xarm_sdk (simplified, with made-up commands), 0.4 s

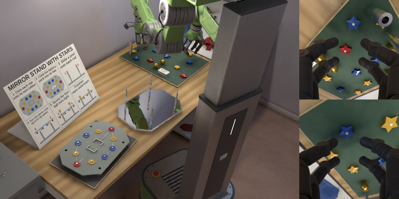R 401 -228 94, 10 -2 -99, 12 99 0, 34, tips 18 -25 146, 18 25 147, -18 25 147, -18 -25 147. L 556 7 115, -5 -9 -99, 89 -46 -1, 34, tips 18 25 146, 18 -25 147, -18 -25 147, -18 25 147. Base. Camera -868 1036 1172, 60 -48 -64, -57 -82 8
right.set_servo_cartesian([401.2, -227.8, 94.3, -179.8, 5.8, 173.1])
right.set_gripper_position(226)
right.move_thumb(18.4, -24.7, 146.2)
right.move_index(18.4, 24.9, 146.8)
right.move_middle(-18.4, 24.9, 146.8)
right.move_ring(-18.4, -24.7, 146.8)
left.set_servo_cartesian([555.6, 6.5, 115.4, -179.6, 5.7, 62.7])
left.set_gripper_position(228)
left.move_thumb(18.4, 25.1, 146.5)
left.move_index(18.4, -24.7, 146.9)
left.move_middle(-18.4, -24.7, 146.9)
left.move_ring(-18.4, 25.0, 146.9)
base.move(0.0, 0.0, 0.0)

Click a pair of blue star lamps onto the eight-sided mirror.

right.set_servo_cartesian([399.9, -227.7, 92.1, -179.8, 5.9, 173.2])
right.set_gripper_position(232)
right.move_index(18.4, 25.3, 146.9)
right.move_middle(-18.4, 25.3, 146.9)
right.move_ring(-18.4, -25.0, 146.9)
left.set_servo_cartesian([555.4, 8.0, 92.8, -180.2, 5.6, 63.1])
left.set_gripper_position(233)
left.move_index(18.4, -25.0, 146.9)
left.move_middle(-18.4, -25.0, 146.9)
left.move_ring(-18.4, 25.3, 146.9)
base.move(0.1, 0.0, 0.0)
